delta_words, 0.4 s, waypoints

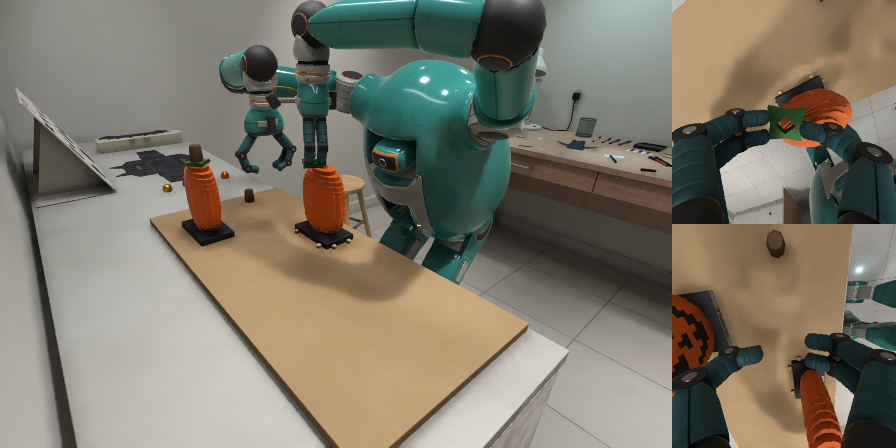R -159 275 841, 0 100 0, 82 0 58, 41, tips 0 -30 130, 12 28 131, -12 28 131. L -42 209 690, -1 100 -1, -15 0 99, 29, tips 0 24 129, 12 -21 130, -12 -22 131. Base. Camera 1206, 1 44 90, 100 -1 0

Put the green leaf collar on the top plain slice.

R left 18 down 20 away 14 ccw 20 open 1t500499500i500501500m500500500 L right 18 up 10 away 46 cw 14 tipright 1 close 15t500493497i500505498m500506498 B500500500
